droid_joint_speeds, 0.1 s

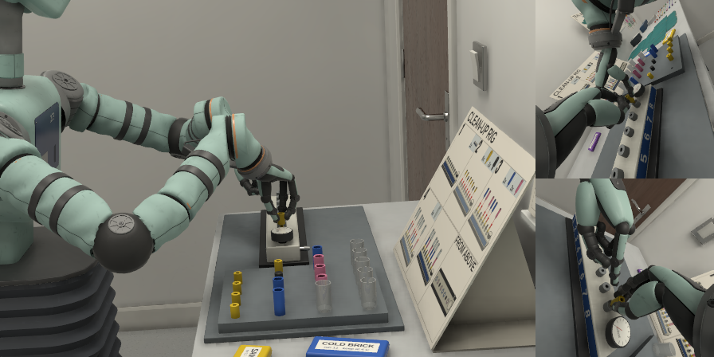R joints 57 43 -34 106 81 -89 44, 539 -95 90, 6 5 -100, 77 64 7, 6, tips 13 28 104, 21 46 106, 5 47 105. L joints 62 35 -46 111 67 -74 47, 497 -27 97, 17 -20 -97, -62 74 -26, 0, tips 28 -66 80, 23 -89 104, 5 -34 53. Torso joints 238. Base. Camera 549 -1659 576, -2 97 -26, 100 0 -7

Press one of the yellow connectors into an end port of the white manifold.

[0.00, 0.00, 0.00, 0.00, 0.00, 0.00, 0.00, 1.00, 0.000, 0.000, 0.000, 0.000, 0.000, 0.000, 0.000, 0.000, 0.000, 0.00, 0.00, 0.00, 0.00, 0.00, 0.00, 0.00, 1.00, 0.000, 0.000, 0.000, 0.000, 0.000, 0.000, 0.000, 0.000, 0.000, 0.000, 0.000, 0.000, 0.00]
